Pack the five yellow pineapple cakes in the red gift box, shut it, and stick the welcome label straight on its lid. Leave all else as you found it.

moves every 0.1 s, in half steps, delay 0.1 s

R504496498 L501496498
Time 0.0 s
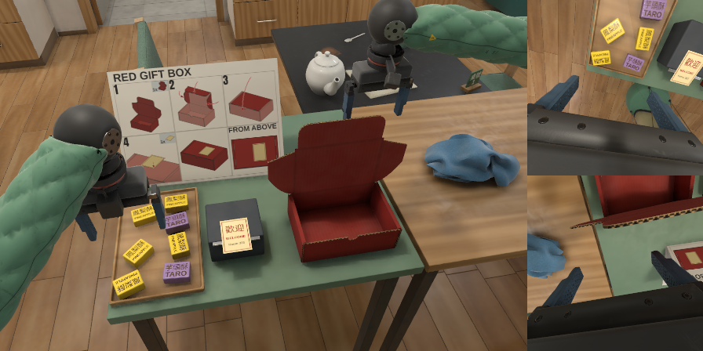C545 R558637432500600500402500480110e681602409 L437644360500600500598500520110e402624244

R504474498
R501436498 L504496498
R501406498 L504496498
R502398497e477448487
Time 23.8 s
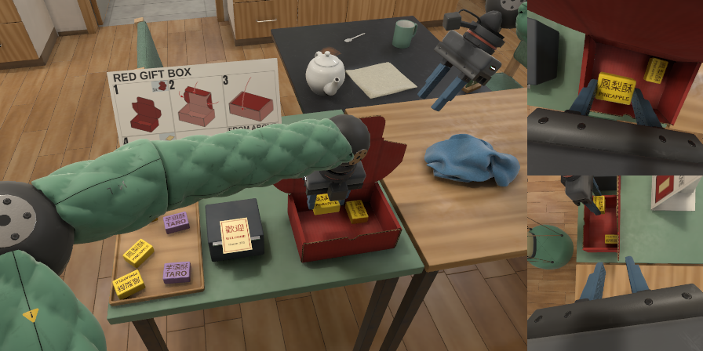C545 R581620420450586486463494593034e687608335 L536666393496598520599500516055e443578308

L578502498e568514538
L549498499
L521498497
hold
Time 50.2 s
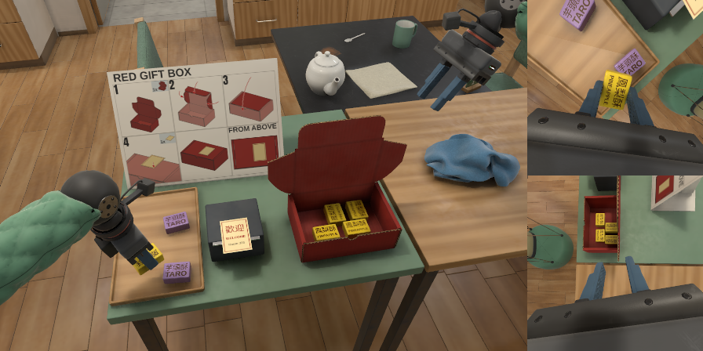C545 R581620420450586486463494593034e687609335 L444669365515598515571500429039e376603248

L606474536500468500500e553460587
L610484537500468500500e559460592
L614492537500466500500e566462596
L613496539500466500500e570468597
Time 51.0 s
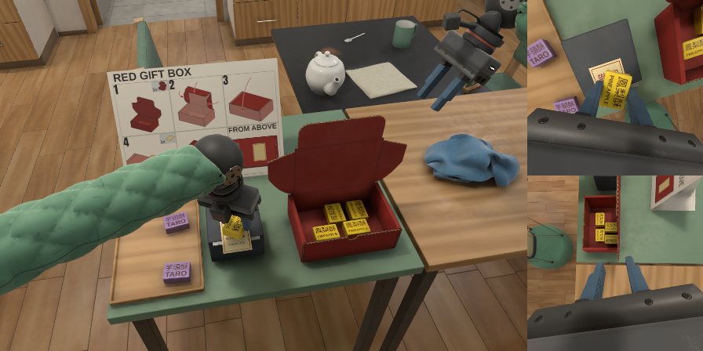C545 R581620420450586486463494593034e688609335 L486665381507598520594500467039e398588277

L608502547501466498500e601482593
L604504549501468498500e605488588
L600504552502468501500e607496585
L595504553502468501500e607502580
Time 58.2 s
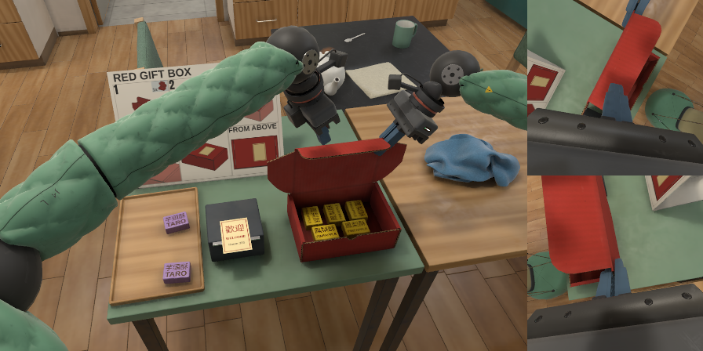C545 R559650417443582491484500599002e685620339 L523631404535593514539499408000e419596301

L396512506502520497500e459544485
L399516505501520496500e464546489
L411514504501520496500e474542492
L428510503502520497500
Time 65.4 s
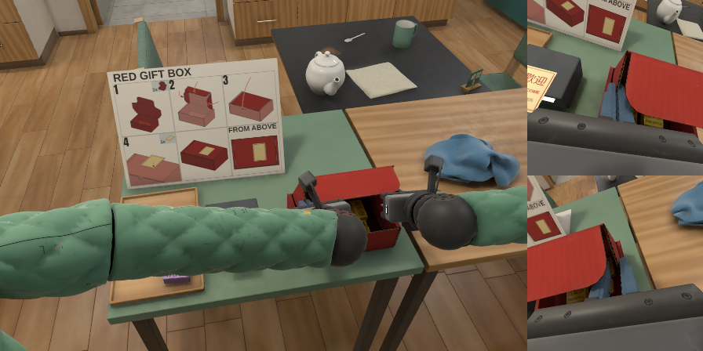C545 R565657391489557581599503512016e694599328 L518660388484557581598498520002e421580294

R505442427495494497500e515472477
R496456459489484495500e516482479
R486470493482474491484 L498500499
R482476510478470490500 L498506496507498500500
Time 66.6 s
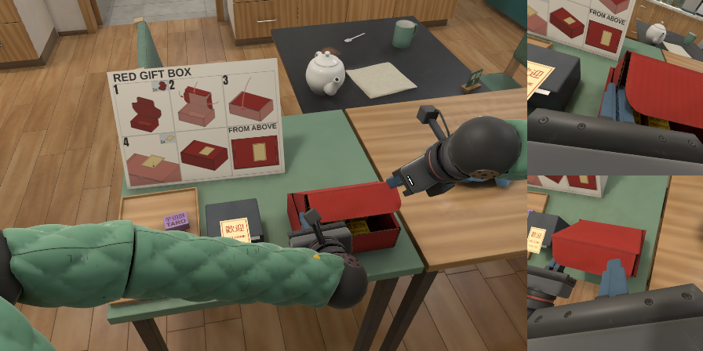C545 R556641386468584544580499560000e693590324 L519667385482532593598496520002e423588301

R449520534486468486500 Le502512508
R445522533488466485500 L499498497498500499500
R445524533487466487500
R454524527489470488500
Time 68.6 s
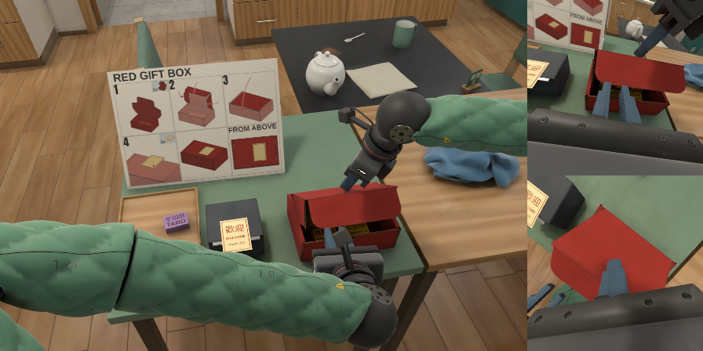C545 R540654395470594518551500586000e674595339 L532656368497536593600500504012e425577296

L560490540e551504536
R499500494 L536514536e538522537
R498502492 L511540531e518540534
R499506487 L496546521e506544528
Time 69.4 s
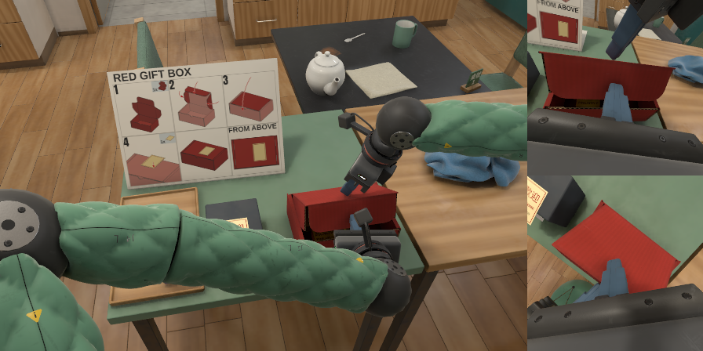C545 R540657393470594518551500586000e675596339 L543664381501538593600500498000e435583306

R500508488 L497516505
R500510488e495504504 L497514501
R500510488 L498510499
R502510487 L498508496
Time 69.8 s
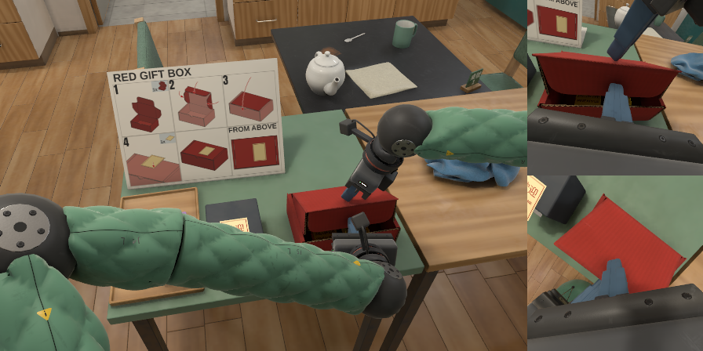C545 R540659391470594518551500586000e675596338 L543668382501538593600500498000e435586307

R502512487 L499506494
R502514487 L501502491
R502516487 L500498488e508504506
R500510488
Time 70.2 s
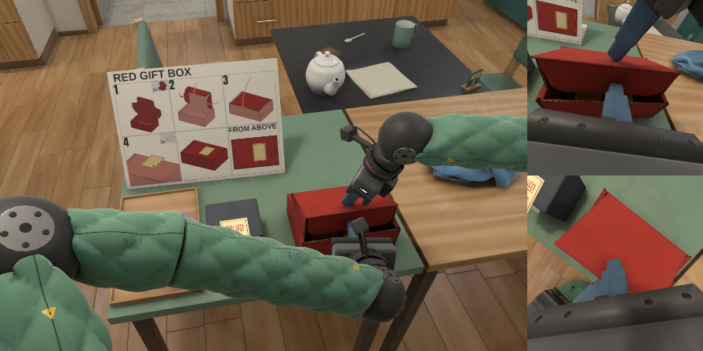C545 R541661390470594518552500586000e676596338 L543670381501538592600500498000e435587308

L499494497
hold
hold
R498512492 L500496493500504514500
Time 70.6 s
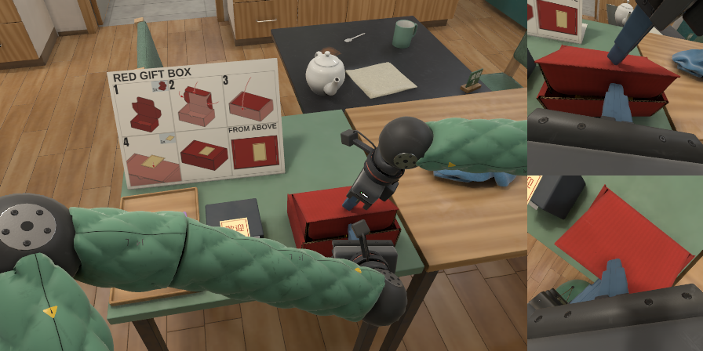C545 R541663389470594518552500586000e676597338 L544670380501538592600500498000e435586308

R499522487 L501496484498510528500
R501532484 L500494474497514537500e532452492
R501534484 L494492470496514536500e528448487
R500530488 L470492469496514536500e507450476
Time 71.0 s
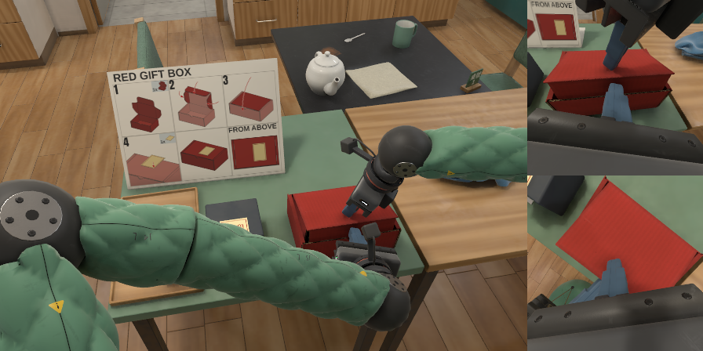C545 R541668387470594518551500586000e677599339 L543670376500540592597522490000e440577306

R498524492 L441490473496512536500e484452463
R497522493 L422492477496512536500e460468455
R497516493 L421490479496512536530e432500458
R499512494 L420494476495514537500e412528459
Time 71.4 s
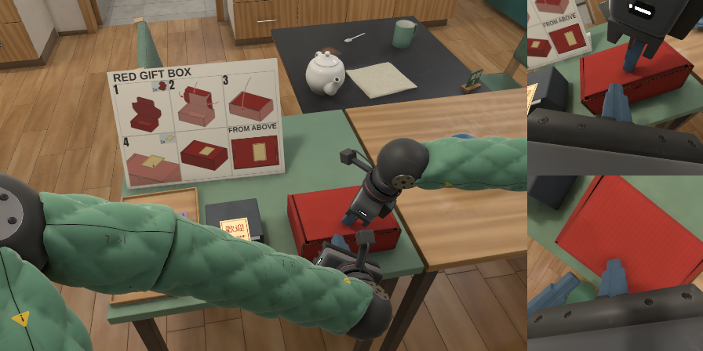C545 R541673386470594518551500586000e677601339 L530668371498543590587545480001e433570297

R499508497 L420494476495514537500e405542459
R499506497 L422498473496514536500e406550457
R499498497 L423500471496512536500e409554457
R499480497 L424502469496512536500e411560453
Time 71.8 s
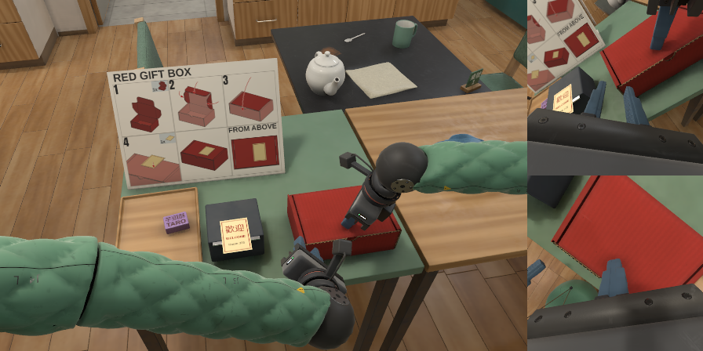C545 R541674385470594518551500586000e677601339 L516668366496545589573563471030e418575289

R500460500499498497500 L424502469496512536500e412562449
R500456512500486493500 L423506468496514536500e413564443
R501466524499476487500 L425506468496514536500e421564441
R503478535499470483500 L424508467496512536500e422568437
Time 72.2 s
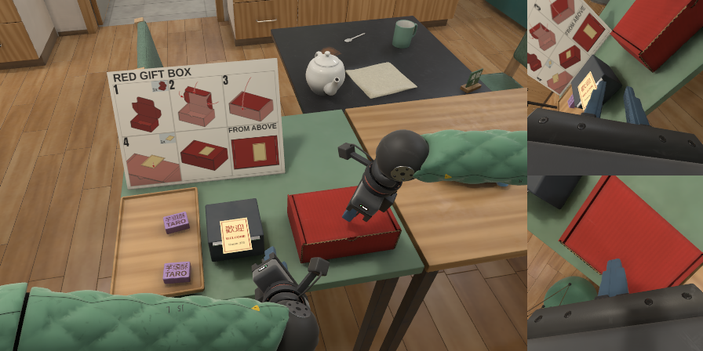C545 R541667388473595515544498590000e675599339 L499670360493547588549579462030e396589274

R504482538498468482500 L426508470496512536500e429570437
R502484537498466482500 L438508488496514536500e446554450
R504484538498466482500 L448508506496514536500e472530470
R505484539499466483500 L467506524496514536500e493514496
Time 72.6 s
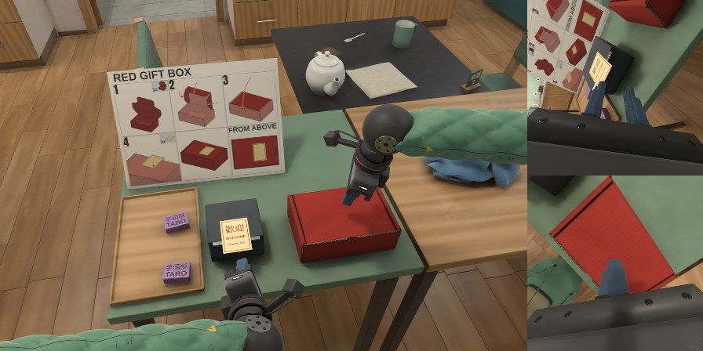C545 R542665396483598508521496598000e668597343 L485672357489547587524587456030e384599263

R508484539499468483500 L484504528497512534500e503518514
R506484538499468483500 L498502518497508522500e505516518
R505484537498468482500
R503484531498472484500
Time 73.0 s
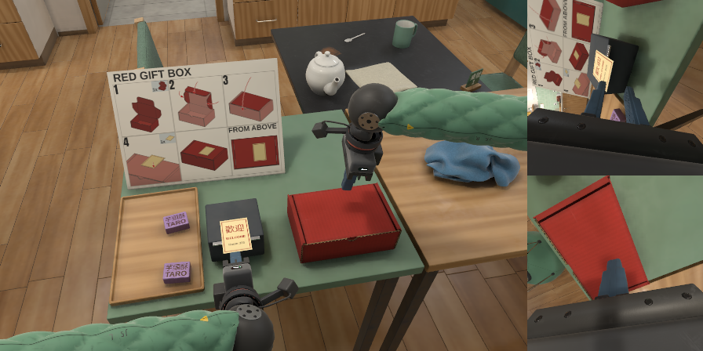C545 R542662403493600504500496600000e661596345 L483673361487547587507588453030e384601263

R505486522500480488500
R504492512502488494500
R504496505
R504498501500500500500
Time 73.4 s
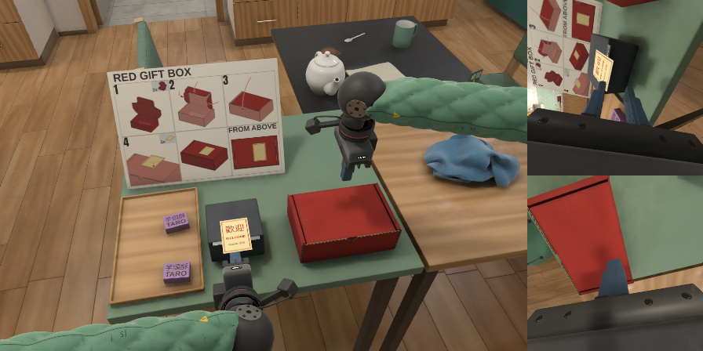C545 R543661408499600503487497599000e655595346 L483673361487547587507588453030e384601263

hold
hold
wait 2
R504498498 L504498498
hold
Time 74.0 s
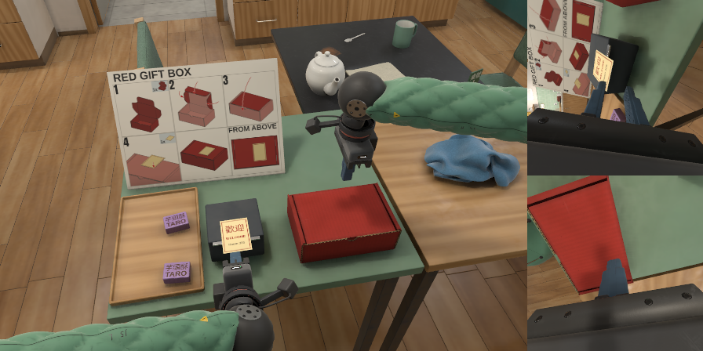C545 R543661408499600503487497599000e655595346 L483673361487547587507588453030e384601263

hold
hold
L498496528
L494496556e516502527
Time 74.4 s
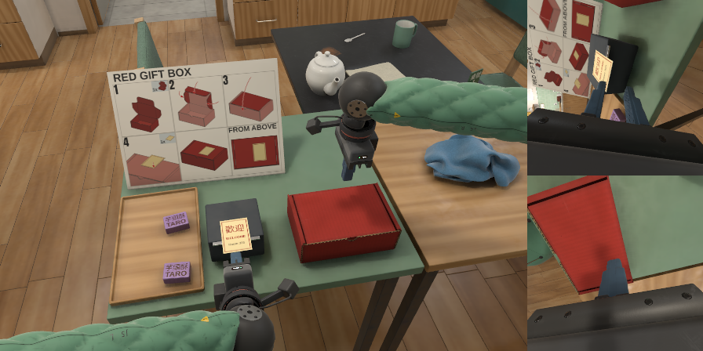C545 R543661408499600503487497599000e656596346 L483673363487547587507588453030e385601264

R503498499 L495496559e517500528
L497496541e515500522
L500496519502500501500
hold
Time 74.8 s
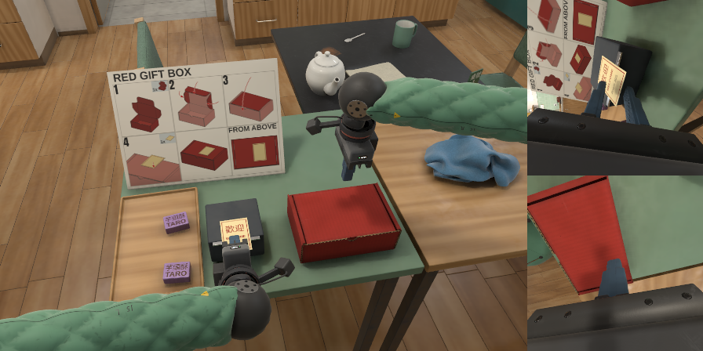C545 R543661408499600503487497599000e656596346 L482673372487547587507588453030e387600267

hold
L501496498500500500470
hold
hold
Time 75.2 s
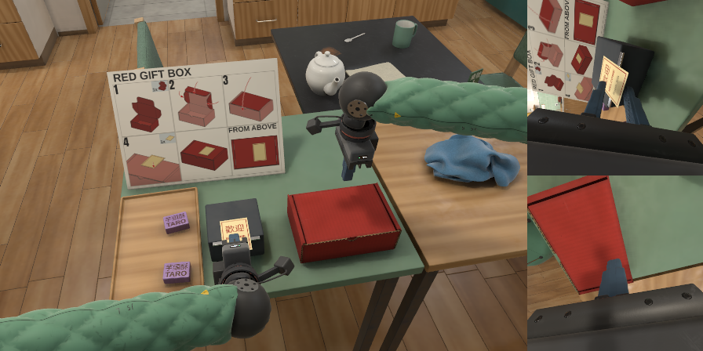C545 R543661408499600503487497599000e656596346 L482673372487547587507588454026e387600267

hold
hold
hold
L503500495
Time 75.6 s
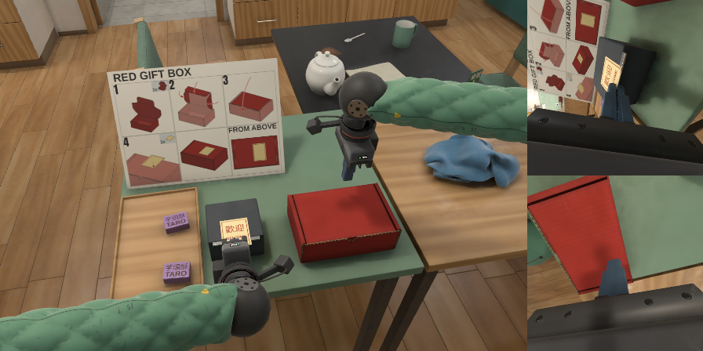C545 R543661408499600503487497599000e656596346 L482672373487546588507589455000e387600267

L503490495
L503476495
L502456497
L503442499e506472492
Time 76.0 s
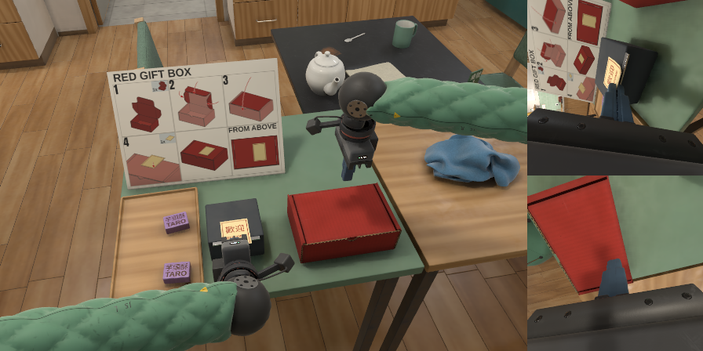C545 R543661408499600503487497599000e656596346 L482668372487547587507588454000e386598266

L509442501e511468498
L523448505
L558468517
L591486529e569480591
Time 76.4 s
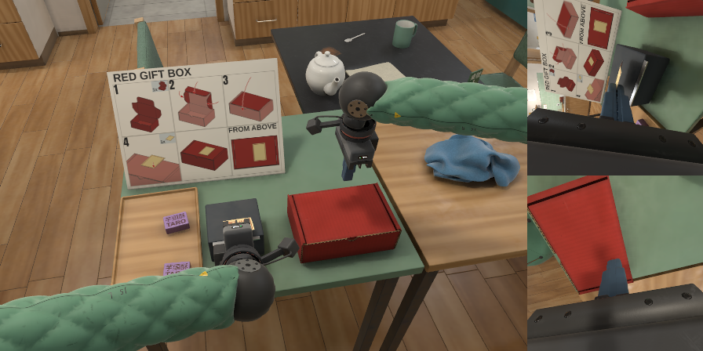C545 R543661408499600503487497599000e656596346 L484659373487547587507588454000e388593265

L611500535e587482608
L614500534e594484605
L613500532e595492599
L609498531e595496592
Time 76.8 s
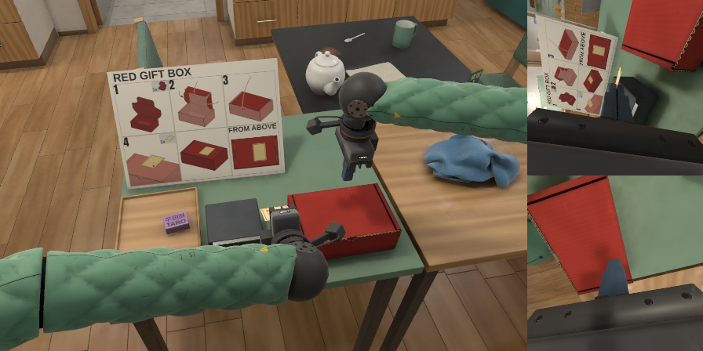C545 R543661408499600503487497599000e656596346 L509659381486547587507588454000e408587287

L609498534e598502588
L611498532e599504582
L608500533e599508575
L608498533e598510569
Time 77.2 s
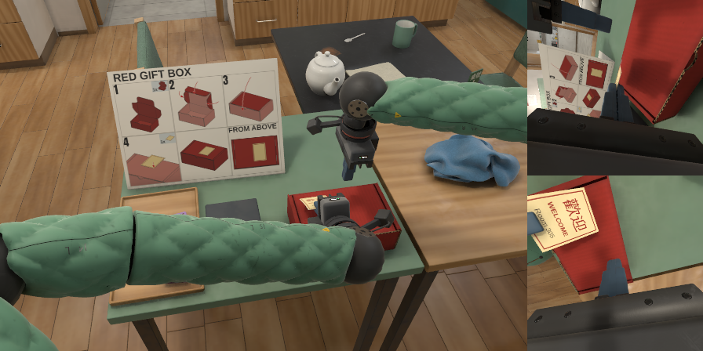C545 R544661408499600503487497599000e656595346 L529660387486547587507588454000e423586300

L588498527e583514555
L561498516e557514537
L532498507
hold
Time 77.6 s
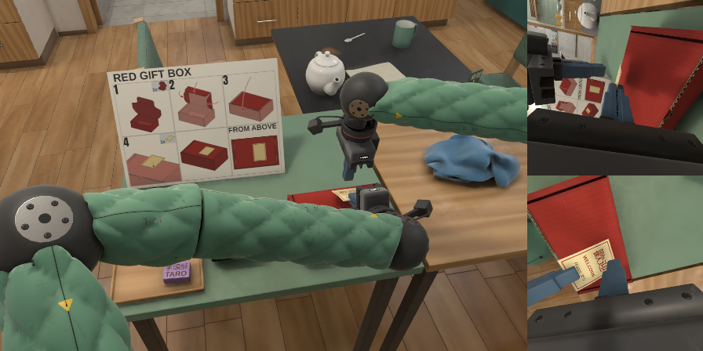C545 R544661408499600503487497599000e656596346 L545660393486547587507588454000e440586310

hold
hold
hold
hold
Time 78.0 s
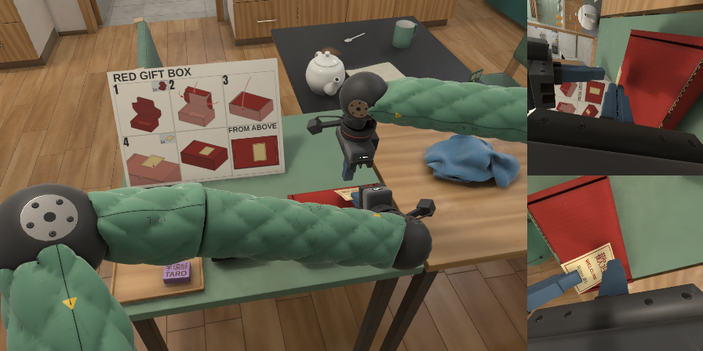C545 R544661408499600503487497599000e656595346 L546660393487547587507588454000e442586311

L497496498
hold
hold
L497496498
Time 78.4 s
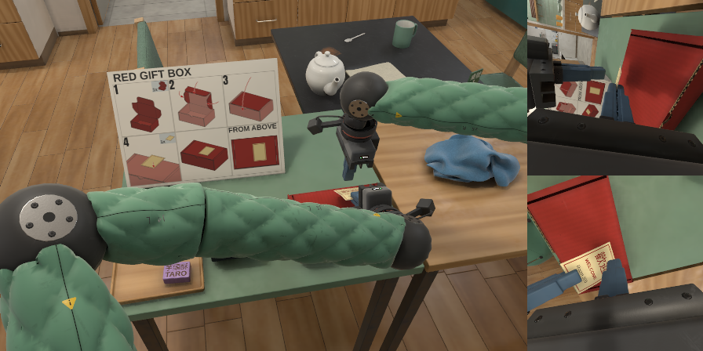C545 R544661408499600503487497599000e656595346 L546660393487547587507588454000e441586311

hold
hold
R500506493 L499512497
R503518488501502498500 L499526494500502500500
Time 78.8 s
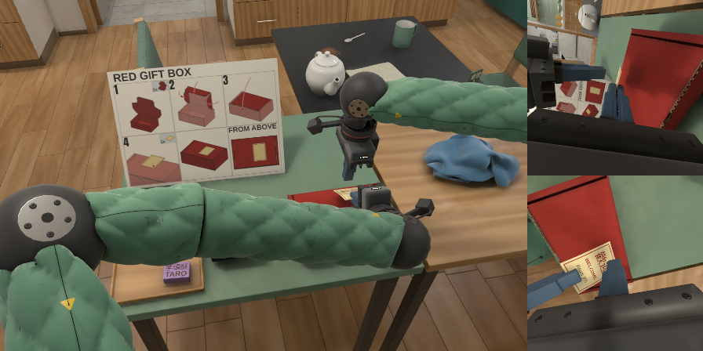C545 R544661407499600503487497599000e656596346 L545661393487547587507588454000e441587311

R503534485 L498532492
R501544484500502500500 L498528489
R501548484e495526511 L500526488e504522512
R502544487 L502522487e507520512
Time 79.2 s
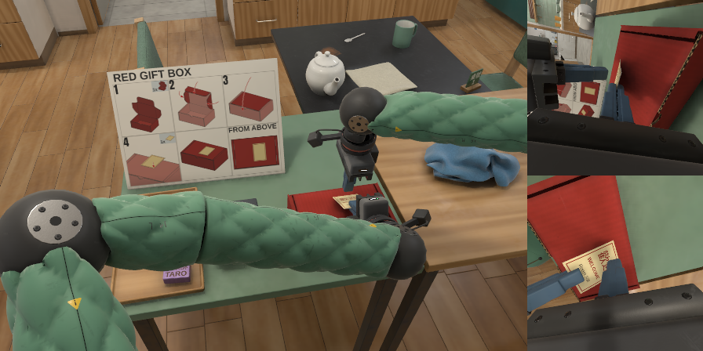C545 R544669405500600503488497599000e657598347 L545667392487547587506588454000e441590312

R500530488 L500516488e503518509
R499518490 L498512492501500498513e500518507
L498506496
R498502496 L499500497500500500500
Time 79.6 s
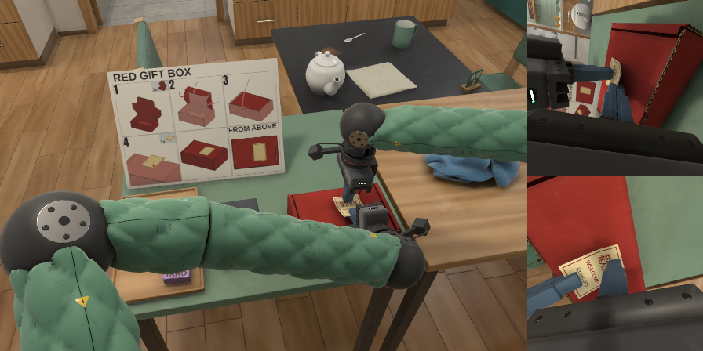C545 R545675403499600503489496599000e658600347 L546670390488546588507589454013e441592313

L499498497
L501496496
L501490484
L501482469
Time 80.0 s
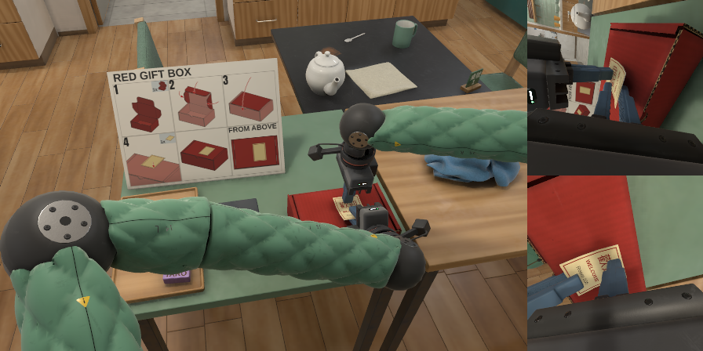C545 R545675403500600503489497599000e658600347 L546670389487547587506588454013e442591313

L499474454
R498498499 L494468443
R498486499 L480466432e477478477
R497474493500500500527 L463466425
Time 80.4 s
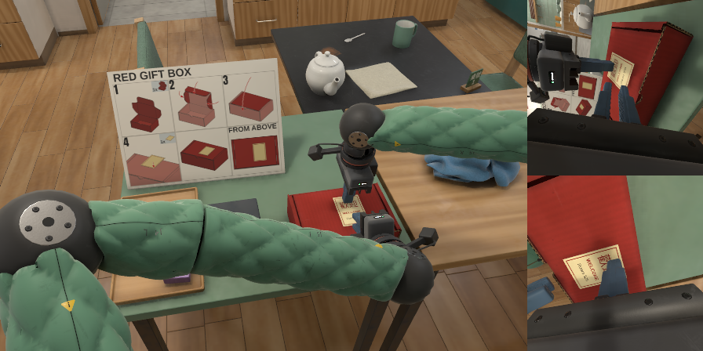C545 R545675403500600503489497599000e658600347 L545665380488547588506588454013e440589311

R490476460 L438462435
R486492431 L419464456500500500540e418490443
R490510443 L404464471500498500540e408492432
R497520476 L400466477500498500540e407496427
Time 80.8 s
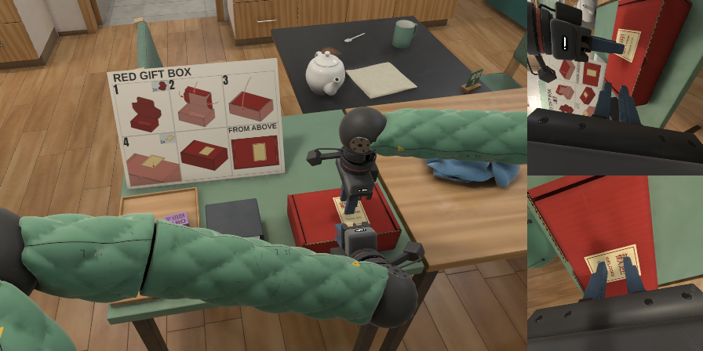C545 R543672395500600504488496599027e659598346 L532659369488546588506589454013e428583301

R499520497 L400466482500500500538e405502418
L405468481e412506418
R498490499 L421472482
R504478498 L442478486
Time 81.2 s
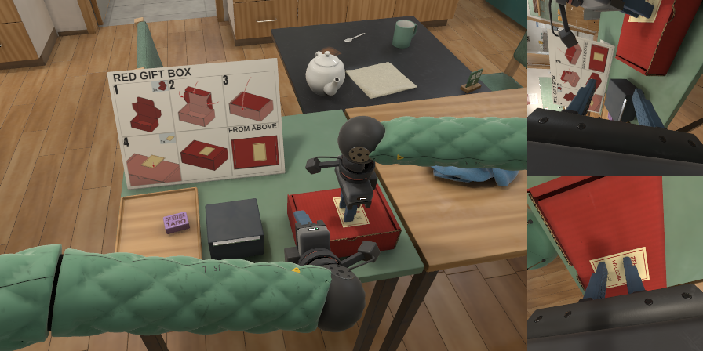C545 R543675394500600503489497599027e660599346 L510652365488547588506589454059e405582281

R525478502 L470486495
R546490506
R542508506
R519518500e501510503 L504498498
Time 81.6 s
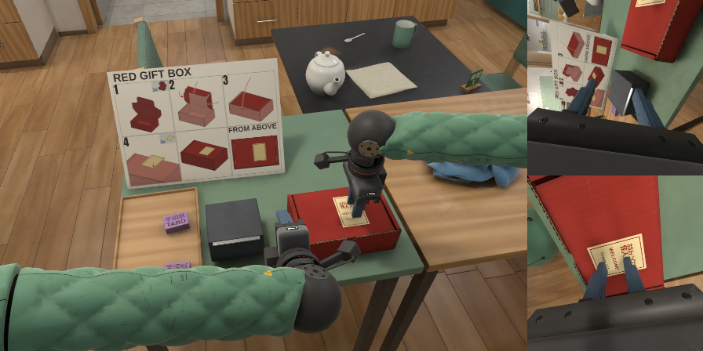C545 R549673395499600503489497599027e665600344 L506650364488547588506589454059e401583277

R501516498e488508507
hold
R499488497
R501470498
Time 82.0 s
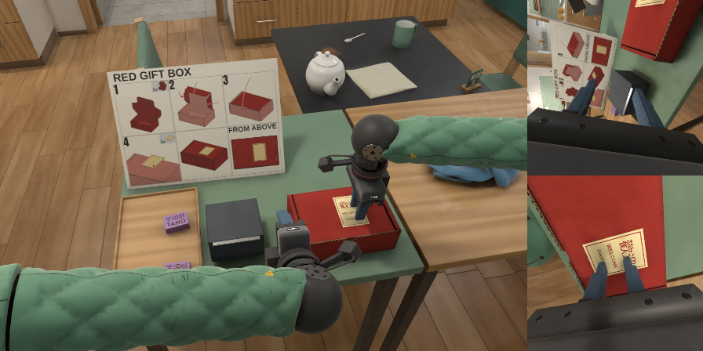C545 R549675395500600503489497599027e665600344 L506651364488547588507589454059e401583277

R508440498
R519418500500500500533
R532410502
R543414504e522474481
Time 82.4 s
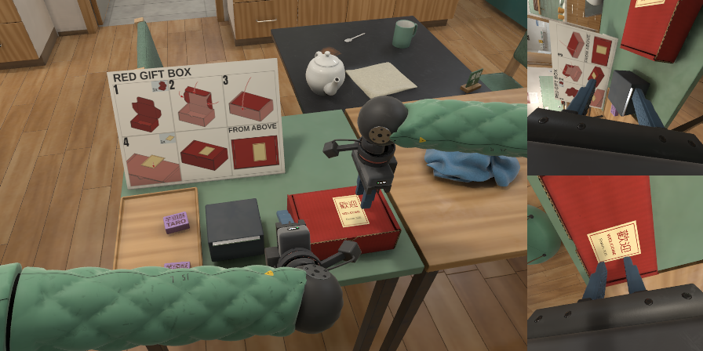C545 R552663395500600503489497599040e666596342 L506651364488547588507589454059e401583277

R540432505
R529450503
R514474500
R506488499
